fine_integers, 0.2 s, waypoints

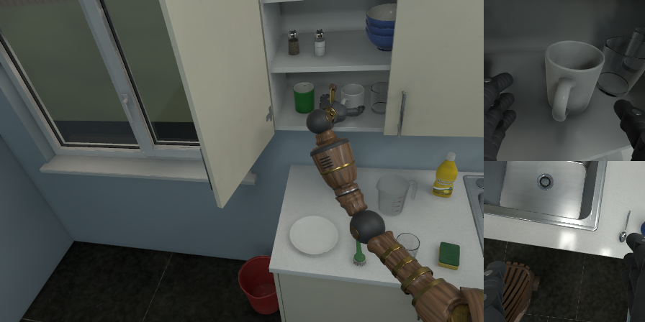R 418 -371 1253, 41 1 -91, 22 -97 9, 126, tips 0 -75 145, 23 74 147, 0 74 147, -23 74 147. L 775 547 1447, 90 -27 -34, -29 -96 0, 111, tips 0 65 145, 23 -63 147, 0 -63 146, -23 -63 146. Camera -410 511 2221, 72 27 -64, 23 -96 -15
41820,-37075,125313,30086,3636,6517,12610,0,-7530,14509,2303,7363,14674,0,7363,14674,-2303,7363,14674,77501,54651,144749,24119,-3589,16975,11089,0,6533,14497,2303,-6284,14675,0,-6325,14645,-2303,-6308,14644

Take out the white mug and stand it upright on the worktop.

41914,-37108,125282,30093,3629,6508,12610,0,-7528,14510,2303,7360,14675,0,7360,14675,-2303,7360,14675,77743,54562,144691,24122,-3595,16960,11142,0,6552,14507,2303,-6294,14638,0,-6337,14618,-2303,-6393,14610
